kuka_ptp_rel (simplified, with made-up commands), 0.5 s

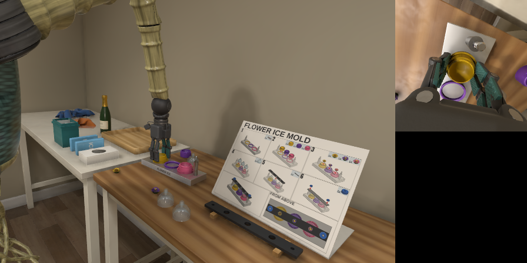R joints 120 -8 3 102 5 -17 -74, 715 -129 55, 1 0 -100, 98 -21 1, 56. Torso joints 823. Base. Camera -172 -769 451, 86 44 -25, 47 -88 6

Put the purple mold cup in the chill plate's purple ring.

PTP_REL {A1 0.45, A2 0.06, A3 0.04, A4 0.23, A5 -0.05, A6 -0.19, A7 0.02}
GRIP(76.0)
